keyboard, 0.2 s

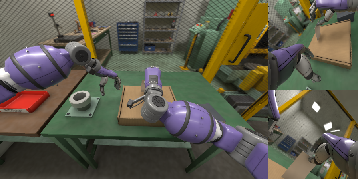R 77 265 421, 15 57 81, 2 -82 57, 20, tips 15 29 125, 21 64 126, 4 65 126, -12 65 122. L -119 324 394, -5 100 -7, -73 -9 -68, 71, tips 15 -3 125, 21 -90 125, 4 -90 125, -13 -91 122. Base. Head 0 39. Camera 462, 0 63 78, 100 0 0

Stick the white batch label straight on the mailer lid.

R> f5 s5 L> d4 f2 w1
